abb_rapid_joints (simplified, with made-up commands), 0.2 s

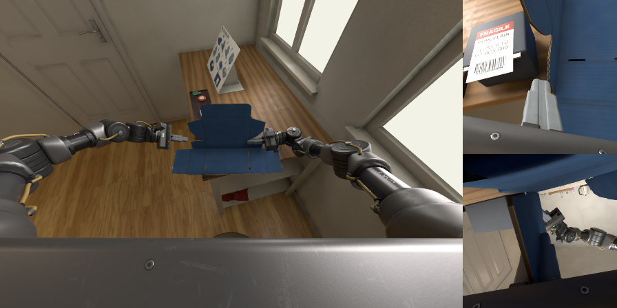R joints 58 21 -112 39 34 65 -98, 606 -89 867, -2 99 -13, -100 -2 -1, 3. L joints 63 49 -89 80 -24 24 21, 604 230 881, 28 -79 -55, -90 -2 -44, 0. Torso joints 783. Base. Head 0 56. Camera 122 1 1467, 56 0 -83, 0 -100 0
T_ROB_R: MoveAbsJ [58.0,20.6,-111.5,39.4,33.7,64.9,-98.3], v10, fine, tool0;
T_ROB_R: g_MoveTo 2.6;
T_ROB_L: MoveAbsJ [62.9,48.8,-89.0,80.4,-24.3,23.9,21.1], v10, fine, tool0;
T_ROB_L: g_MoveTo 0.0;
Set_torso [783.3];
Set_base [0.0,0.0,0.0];
Set_head [0.1,55.9];

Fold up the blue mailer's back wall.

T_ROB_R: MoveAbsJ [58.6,20.9,-112.7,40.4,34.0,63.8,-98.5], v30, fine, tool0;
T_ROB_R: g_MoveTo 0.0;
T_ROB_L: MoveAbsJ [62.7,46.7,-88.9,76.9,-23.9,24.6,20.3], v100, fine, tool0;
Set_base [0.2,0.0,0.0];
